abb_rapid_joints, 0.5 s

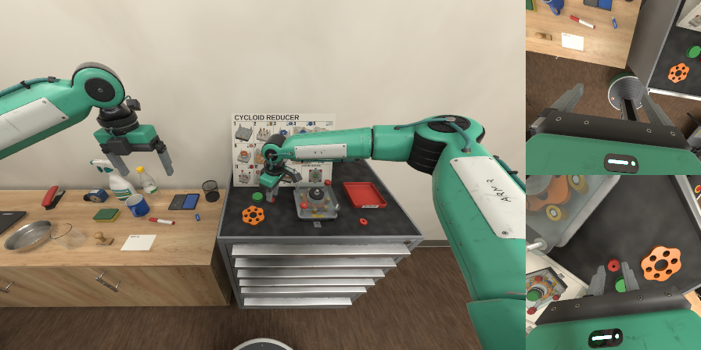R joints 99 20 -109 91 -81 73 12, 604 -41 37, -1 1 -100, -83 55 1, 31. L joints 102 59 -80 112 104 -106 55, 510 306 237, 0 0 -100, 0 -100 0, 110. Torso joints 690. Base. Camera 141 1 530, 76 -1 -65, -1 -100 0
T_ROB_R: MoveAbsJ [99.4,20.0,-109.2,90.8,-80.6,73.3,11.6], vmax, fine, tool0;
T_ROB_R: g_MoveTo 31.0;
T_ROB_L: MoveAbsJ [102.2,59.3,-80.4,111.8,103.6,-106.1,55.0], vmax, fine, tool0;
T_ROB_L: g_MoveTo 110.0;
Set_torso [690.0];
Set_base [0.0,0.0,0.0];

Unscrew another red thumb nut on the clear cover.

T_ROB_R: MoveAbsJ [107.7,26.4,-111.7,100.9,-76.2,73.5,67.3], vmax, fine, tool0;
T_ROB_R: g_MoveTo 34.0;
